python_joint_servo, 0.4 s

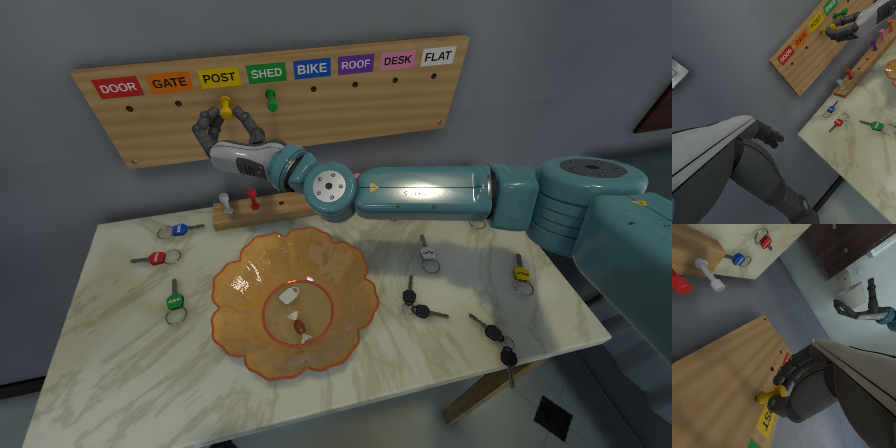R joints 81 23 -89 93 -50 -30 21, 654 48 237, 97 12 21, -12 99 -1, 17, tips 15 31 124, 24 61 125, 7 64 125. L joints 82 92 -54 121 86 -70 23, 451 400 241, -1 0 -100, -99 15 1, 96, tips 15 12 123, 21 -106 124, 4 -106 125. Torso joints 233. Base. Head -13 49. Camera 175 -17 504, 64 -14 -75, -22 -98 0
right.servo_j([1.406, 0.402, -1.554, 1.626, -0.864, -0.527, 0.373])
right.gripper.move(0.017)
right.move_thumb(0.015, 0.031, 0.124)
right.move_index(0.024, 0.061, 0.125)
right.move_middle(0.007, 0.064, 0.125)
left.servo_j([1.435, 1.607, -0.940, 2.121, 1.497, -1.228, 0.399])
left.gripper.move(0.096)
left.move_thumb(0.015, 0.012, 0.123)
left.move_index(0.021, -0.106, 0.124)
left.move_middle(0.004, -0.106, 0.125)
torso.move(0.233)
base.move(0.000, 0.000, 0.000)
head.move(-0.219, 0.854)

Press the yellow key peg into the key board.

right.servo_j([1.490, 0.372, -1.621, 1.729, -0.540, -0.690, 0.199])
right.gripper.move(0.024)
right.move_thumb(0.015, 0.027, 0.124)
right.move_index(0.024, 0.067, 0.125)
right.move_middle(0.007, 0.067, 0.125)
left.servo_j([1.434, 1.608, -0.941, 2.120, 1.497, -1.227, 0.398])
